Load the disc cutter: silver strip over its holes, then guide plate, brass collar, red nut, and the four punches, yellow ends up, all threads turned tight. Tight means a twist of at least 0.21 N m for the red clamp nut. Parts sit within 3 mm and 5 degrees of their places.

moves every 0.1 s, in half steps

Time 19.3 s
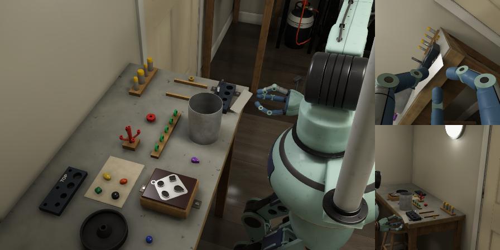C544 R565697489405502531502600500031t500476647i520512646m480511647e625613495

R493508499492518507500
hold
hold
R495500503504502500500
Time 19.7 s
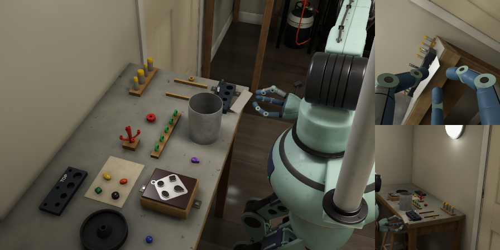C544 R565698489408500539499600497031t500476647i520512646m480511647e625616495

R489500504509504500500
R485498506
R485498506
R483498507
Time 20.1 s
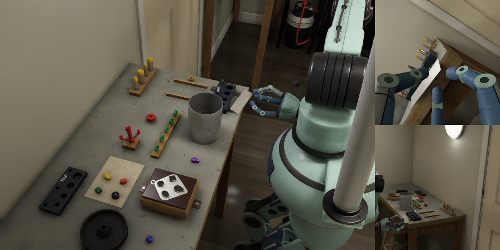C544 R562697490409499540499600501031t500476647i520512646m480511647e621617497

R482500505
R487500505
R491500505
R495500503
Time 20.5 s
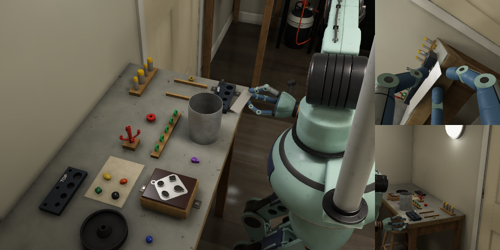C544 R559697492408498540499600501031t500476647i520512646m480511647e617618499

R496500502
hold
hold
R498498501t500505500i496498500m504498500
hold
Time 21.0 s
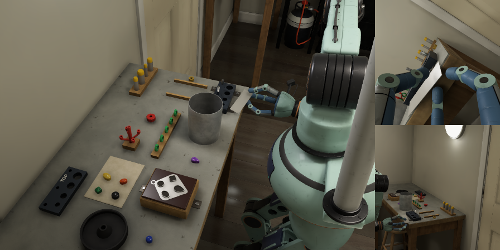C544 R558697492408499540499600501027t500479647i519511646m482511646e616617499

Rt500505500
Rt500505500i496498500m504498500
Rt500505500i496498500m504498500
Rt500505500i496498500m504498500
